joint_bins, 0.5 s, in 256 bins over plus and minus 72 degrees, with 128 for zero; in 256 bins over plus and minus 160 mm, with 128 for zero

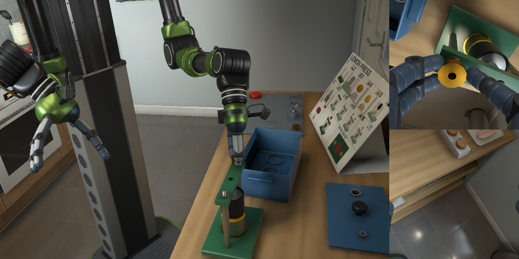R joints 34 -11 135 41 -105 53, 455 -356 333, 67 -24 -71, 1 -95 32, 126, tips 0 -75 146, 12 74 147, -12 74 147. L joints -20 17 88 17 -68 154, 587 1 205, 0 0 -100, 71 -70 0, 23, tips 0 21 145, 12 -19 146, -12 -20 146. Torso joints 828. Base. Camera 1102 -579 707, -67 58 -47, 69 72 -9

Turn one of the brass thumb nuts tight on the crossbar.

128 128 128 128 128 128 255 128 128 128 128 128 128 128 128 128 135 145 103 166 77 31 10 128 120 124 128 134 125 128 134 125 128 128 128 128
